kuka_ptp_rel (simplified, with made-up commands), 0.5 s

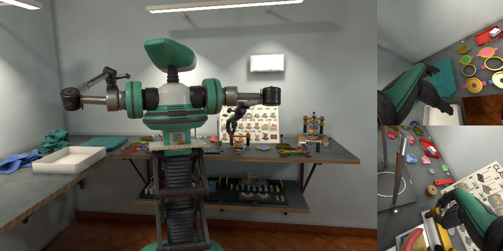R joints 95 114 -105 125 90 -41 -14, 358 -410 106, 0 0 -100, 93 37 0, 17, tips 16 33 123, 24 65 125, 6 66 125, -10 40 62, -21 39 56. L joints 86 94 -51 130 87 -82 37, 398 332 335, 0 1 -100, -100 -1 0, 96, tips 15 12 123, 21 -106 124, 4 -106 125, -13 -107 122, -28 -104 102. Torso joints 265. Base. Camera -1461 141 523, 97 -14 -19, -15 -99 -3

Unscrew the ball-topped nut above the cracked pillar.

R: PTP_REL {A1 3.35, A2 -15.72, A3 -1.29, A4 -21.24, A5 29.55, A6 -27.17, A7 -61.54}
R: GRIP(2.1)
R: SET_thumb({thumb_x 0.0, thumb_y 4.4, thumb_z -1.3})
R: SET_index({index_x -0.3, index_y -2.3, index_z -0.9})
R: SET_middle({middle_x 0.1, middle_y -2.1, middle_z -1.0})
R: SET_ring({ring_x 0.2, ring_y 1.0, ring_z -4.0})
R: SET_little({little_x -0.5, little_y -0.2, little_z -1.4})
L: PTP_REL {A1 -0.01, A2 0.11, A3 -0.04, A4 -0.01, A5 0.05, A6 0.10, A7 -0.08}
